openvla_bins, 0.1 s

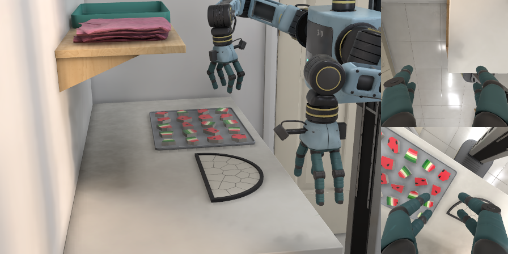R 114 -132 1646, 11 92 38, 62 23 -75, 50, tips 19 -34 131, 19 33 131, -19 33 131, -19 -33 131. L 252 111 1034, 2 95 32, -12 -32 94, 112, tips 19 66 131, 19 -66 131, -19 -66 131, -19 66 131. Base. Camera 602, -2 -95 -32

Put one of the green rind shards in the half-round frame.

132 134 148 131 140 126 116 128 128 128 128 128 128 128 128 128 128 128 128 128 128 128 128 128 128 255 128 128 128 128 128 128 128 128 128 128 128 128 128 128 128
